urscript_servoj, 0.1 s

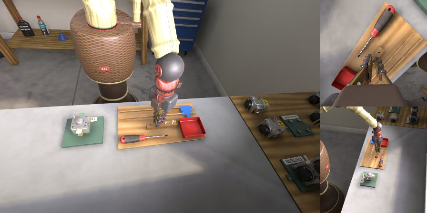R joints -25 34 28 79 0 38 72, 609 274 69, 0 0 -100, -72 -69 0, 8. Torso joints 263. Camera 952 172 601, -61 17 -77, 12 98 13
servoj([-0.4416, 0.5945, 0.4923, 1.3800, -0.0036, 0.6654, 1.2528])
rq_move(240)
set_torso([0.263])

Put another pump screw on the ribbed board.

servoj([-0.4413, 0.6026, 0.4942, 1.3754, -0.0045, 0.6603, 1.2530])
rq_move(211)
